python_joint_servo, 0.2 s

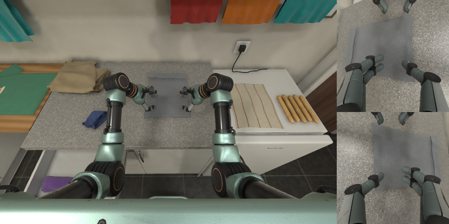R joints 20 -9 92 20 -92 1, 573 -74 244, 31 48 -82, 94 0 35, 38, tips 0 -28 145, 12 27 146, -12 27 146. L joints 20 -8 92 21 -92 0, 575 73 245, 31 -49 -82, -93 1 -36, 37, tips 0 28 145, 12 -27 146, -12 -27 147. Torso joints 840. Base. Head 0 56. Camera 109 -1 830, 56 0 -83, 0 -100 0
right.servo_j([0.345, -0.153, 1.611, 0.350, -1.600, 0.011])
right.gripper.move(0.038)
right.move_thumb(0.000, -0.028, 0.145)
right.move_index(0.012, 0.027, 0.146)
right.move_middle(-0.012, 0.027, 0.146)
left.servo_j([0.354, -0.147, 1.599, 0.365, -1.599, -0.002])
left.gripper.move(0.037)
left.move_thumb(0.000, 0.028, 0.145)
left.move_index(0.012, -0.027, 0.146)
left.move_middle(-0.012, -0.027, 0.147)
torso.move(0.840)
base.move(0.000, 0.000, 0.000)
head.move(0.000, 0.980)

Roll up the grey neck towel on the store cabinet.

right.servo_j([0.357, -0.150, 1.590, 0.354, -1.593, 0.011])
left.servo_j([0.366, -0.144, 1.578, 0.367, -1.592, -0.002])
base.move(-0.001, 0.000, 0.000)
